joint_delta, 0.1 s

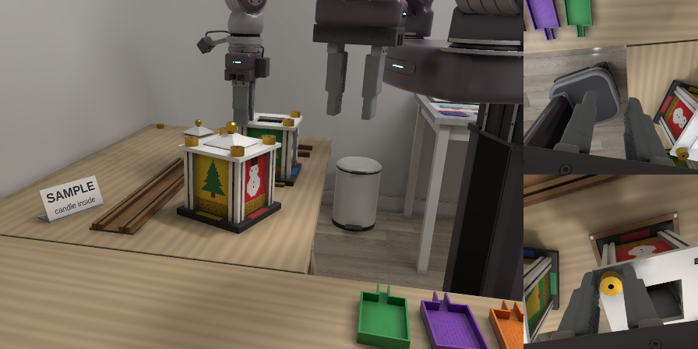R joints -26 27 38 84 0 32 -135, 421 -12 132, 0 -1 -100, -32 -95 1, 28. L joints 33 10 18 125 0 27 -153, 303 346 218, 0 0 -100, 87 -50 0, 32. Torso joints 764. Base. Camera 452 899 314, -7 -95 -32, -100 7 3

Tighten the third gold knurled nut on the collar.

R499499500504497497219500 B500500500
